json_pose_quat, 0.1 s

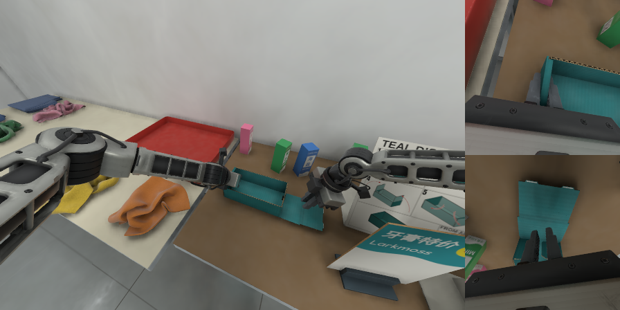R 416 -245 866, 11 23 -97, -99 8 -10, 14. L 558 -3 827, 59 -31 -75, -42 -91 5, 9. Base. Head 0 40. Camera 124 0 1317, 77 0 -64, 0 -100 0
{"right": {"position": [0.416, -0.245, 0.866], "rotation": [0.121, -0.676, 0.725, 0.046], "gripper": 0.014}, "left": {"position": [0.558, -0.003, 0.827], "rotation": [0.100, 0.914, -0.194, 0.342], "gripper": 0.009}, "base": [0.000, 0.000, 0.000], "head": [0.000, 0.699]}

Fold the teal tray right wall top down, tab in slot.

{"right": {"position": [0.409, -0.271, 0.879], "rotation": [0.126, -0.782, 0.610, 0.028], "gripper": 0.007}, "left": {"position": [0.558, -0.002, 0.824], "rotation": [0.125, 0.914, -0.184, 0.339], "gripper": 0.000}}
